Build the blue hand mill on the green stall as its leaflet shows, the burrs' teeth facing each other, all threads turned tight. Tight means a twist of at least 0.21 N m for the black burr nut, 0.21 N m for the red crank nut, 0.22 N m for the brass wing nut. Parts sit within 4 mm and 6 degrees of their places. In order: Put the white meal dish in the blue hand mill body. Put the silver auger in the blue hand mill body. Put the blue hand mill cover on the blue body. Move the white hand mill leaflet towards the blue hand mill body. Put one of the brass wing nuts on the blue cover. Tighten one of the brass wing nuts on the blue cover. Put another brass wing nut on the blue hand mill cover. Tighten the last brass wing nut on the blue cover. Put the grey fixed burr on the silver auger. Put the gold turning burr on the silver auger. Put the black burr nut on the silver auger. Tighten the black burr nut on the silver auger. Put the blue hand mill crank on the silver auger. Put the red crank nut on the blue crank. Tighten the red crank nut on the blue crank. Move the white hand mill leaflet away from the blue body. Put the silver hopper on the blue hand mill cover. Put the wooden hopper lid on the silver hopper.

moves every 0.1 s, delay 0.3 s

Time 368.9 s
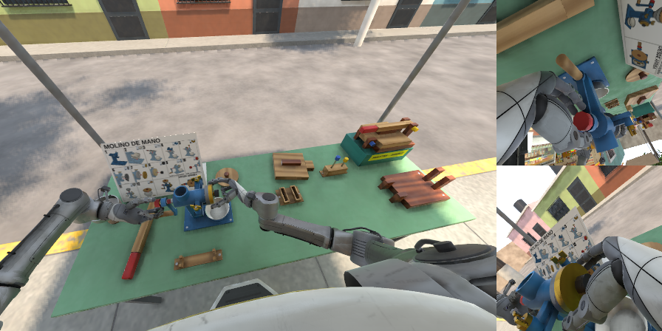C549 R462645344405524481481500598091t510497634i526605636m507604636r489543571e591632286 L409646333594475524471405512038t514477634i526422635m506422635r489457571e364608237 E488549

Rt501508500i500492500m500492500
Rt502510500i500490500m500490500 Lt501496500i500504500m500504500
Rt502510500i500490500m500489500 Lt501496500i500504500m500504500
Rt500503500i500499500m500500499 Lt500501500i500504500m500504500
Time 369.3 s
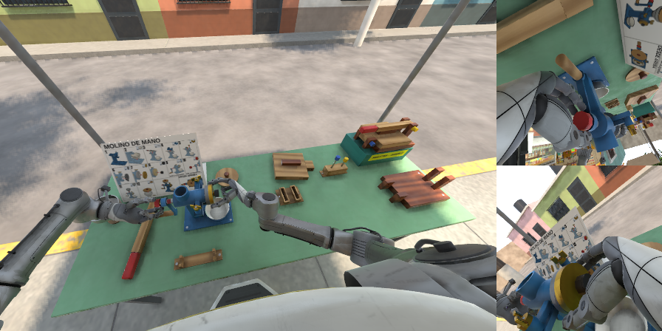C549 R462645344405524481481500598079t511504634i526598636m507599636r489543571e591632286 L409646333594475524472405512031t515473634i526426635m507425635r489457571e364608237 E488549

Rt500516500i499494500m500495499r500500498 Li500499500m500504500
Rt502530498i499488500m500489498r500500497 Lt500494499i500502500m500501500
Rt502536496i499484500m500485498r500500497 Lt502481495i499508498m499507497r500499498
Rt502534496r500500497 Lt502475493i498512497m499510496r500500497
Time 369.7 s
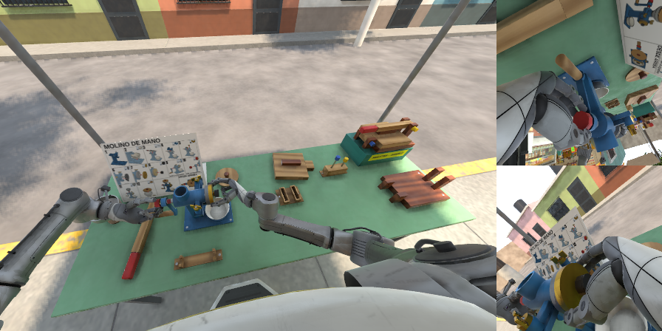C549 R462645344405524481481500598073t511506634i526596635m507595635r489543570e591632286 L409646333594475524472405512029t515473634i526427635m507428635r489457571e364608237 E488549

Rt502536494i498481499m500482497r500500497 Lt502477493r500500497
Rt502536494r500500497 Lt502477493i498512497m500511496r500500497
Rt502536494r500500497 L501499500502500500500t502477493r500500497
Rt502536494r500501497 L501499500513500502500t502477493r500500497
